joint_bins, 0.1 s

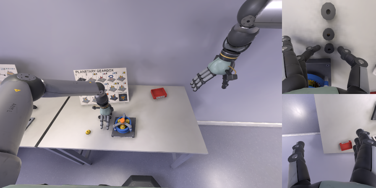R joints 142 42 -137 100 -76 34 47, 528 -326 396, 0 0 -100, 0 100 0, 126, tips 0 -75 145, 23 74 147, 0 74 147, -23 74 147. L joints 87 32 -126 80 -53 4 -47, 562 259 23, 0 0 -100, 99 -13 0, 43, tips 0 31 145, 23 -94 137, 0 -29 147, -23 -94 136. Torso joints 871. Base. Camera 136 1 748, 68 2 -73, 2 -100 0

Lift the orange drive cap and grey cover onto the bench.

128 128 128 128 128 128 128 255 128 128 128 128 128 128 128 128 128 128 128 128 129 129 128 130 127 128 129 89 128 128 128 128 128 128 128 128 128 128 128 128 128 128 128 128
